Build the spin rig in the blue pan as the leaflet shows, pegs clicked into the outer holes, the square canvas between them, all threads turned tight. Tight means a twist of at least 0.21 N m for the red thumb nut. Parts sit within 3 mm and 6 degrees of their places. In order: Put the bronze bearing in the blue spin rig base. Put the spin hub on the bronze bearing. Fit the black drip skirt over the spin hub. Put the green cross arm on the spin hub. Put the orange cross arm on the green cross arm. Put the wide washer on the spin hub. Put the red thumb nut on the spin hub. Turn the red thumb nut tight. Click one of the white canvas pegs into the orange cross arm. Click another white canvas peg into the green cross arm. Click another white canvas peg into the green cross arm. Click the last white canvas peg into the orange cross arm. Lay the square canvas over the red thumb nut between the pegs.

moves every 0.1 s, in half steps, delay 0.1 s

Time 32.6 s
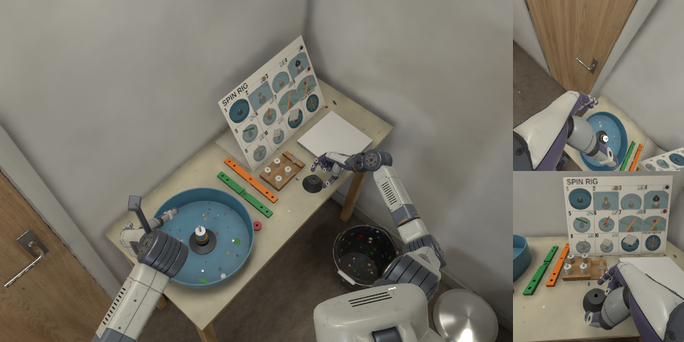C558 R553848462447581473454500589038t515510624i515583626m506543574r490540566l479539559e615813376 L440741371518563575590458514096t515512623i521394624m504394625r487393622l472396602e423719264

R483542515
R490538508t500505500
R498524502t500504500i500495500
Rt500504500i500494500
hold
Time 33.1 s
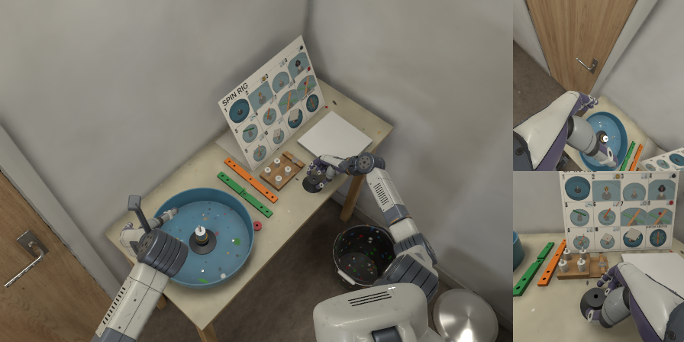C558 R550856465447581473455500589029t515516624i515576626m506543574r490540566l479539559e610815378 L440741371518563575590458514096t515512623i521394624m504394625r487393622l472396602e423719264

Rt500504500i500494500
Rt500504500i500494500
Rt500504500i500494500
Rt500502499i500496499
Rt501509499i502491498m500500498r500500499l500500499
R498498498t501515497i502485496m500500497r500500497l501500497
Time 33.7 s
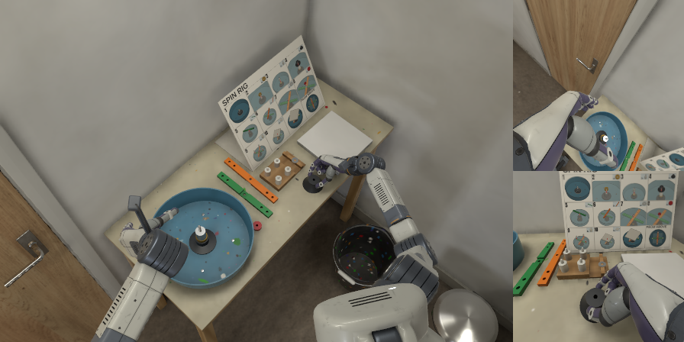C558 R550856464447581474455500589023t515519624i515570626m506543574r490540566l479539559e610815378 L440741371518563575590458514096t515512623i521394624m504394625r487393622l472396602e423719264

R493478494t501518496i502483495m500500497
R484454487t501518496i502482495m500500497r500500497
R469432473500498500500m500500497r500500497l501500498
R449420461500496500500m500500497l500500498e508502491
R435422452500494500500m500500497r500500497l500500498
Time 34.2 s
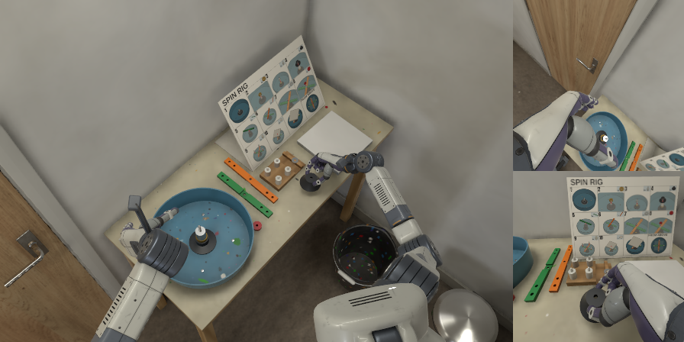C558 R546846460447581473454500589020t515521624i515569625m507543569r490540562l479539556e613814376 L440741371518563575590458514096t515512623i521394624m504394625r487393622l472396602e423719264

R427428450500494502500t502518496m500500497l500500498
R425436449500494502500m500500497r500501497l500501498
R419438448
R415444447498496500500m500501497r500501498l500501498
R413450447498494500500
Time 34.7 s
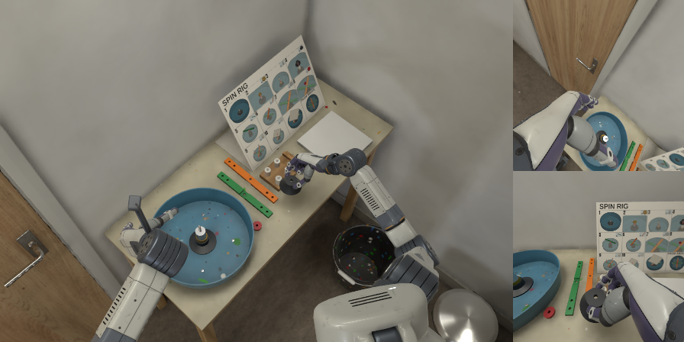C558 R526828447448581472451499587020t515521624i515569625m507544565r490541558l479540553e611815376 L440741371518563575590458514096t515512623i521394624m504394625r487393622l472396602e423719264

R413454447500494500500
R409456446500494502500m500501499r500501499l500501499
R407460446
R407464446500496502500e432508512
R405468445500494500500r499501499e426508511
